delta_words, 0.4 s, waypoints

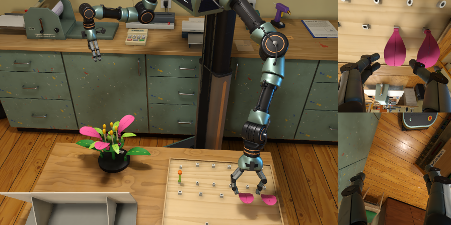R -417 867 1623, 0 100 0, 44 0 -90, 126, tips 0 -75 146, 12 74 147, -12 74 147. L 298 999 785, -3 93 -36, 100 0 -9, 64, tips 0 41 146, 12 -40 147, -12 -40 146. Base. Camera 1111, 0 62 78, 100 0 0

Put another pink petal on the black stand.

R right 0 tipaway 0 L left 1 down 21 near 7 open 1t500500500i500500500m500500500 B500500500
